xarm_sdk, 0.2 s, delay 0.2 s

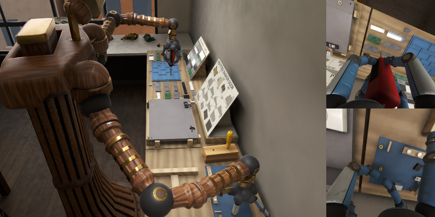R 654 -509 53, 0 0 -100, 67 75 0, 16, tips 0 -18 163, 145 0 158, 0 18 162, -146 0 158. L 618 642 281, -2 0 -100, -83 56 2, 35, tips 0 30 176, 27 -2 176, -1 -25 176, -27 1 176. Base. Camera 181 -1121 1097, 17 80 -57, 98 -21 -1
right.set_servo_cartesian([654.4, -508.6, 52.5, 180.0, 0.0, 138.3])
right.set_gripper_position(71)
right.move_thumb(0.0, -18.0, 162.8)
right.move_index(145.5, 0.3, 157.9)
right.move_middle(0.3, 17.8, 162.3)
right.move_ring(-145.7, -0.2, 157.9)
left.set_servo_cartesian([618.3, 642.4, 281.1, 178.9, -0.5, -124.4])
left.set_gripper_position(153)
left.move_thumb(0.0, 29.8, 176.1)
left.move_index(27.4, -1.8, 176.4)
left.move_middle(-1.0, -25.0, 175.9)
left.move_ring(-27.4, 0.8, 176.2)
base.move(0.0, 0.0, 0.0)

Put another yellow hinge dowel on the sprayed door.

right.set_servo_cartesian([653.3, -508.0, 47.4, 180.0, 0.0, 138.3])
right.set_gripper_position(73)
right.move_thumb(0.0, -18.1, 163.0)
right.move_index(145.8, 0.3, 157.7)
right.move_middle(0.3, 18.0, 162.2)
right.move_ring(-145.7, -0.2, 158.1)
left.set_servo_cartesian([618.2, 642.2, 282.3, 178.9, -0.5, -124.4])
left.set_gripper_position(89)
left.move_thumb(-1.0, 7.6, 163.9)
left.move_index(-5.7, -0.2, 155.4)
left.move_middle(0.1, 6.8, 156.0)
left.move_ring(5.6, 0.9, 155.2)
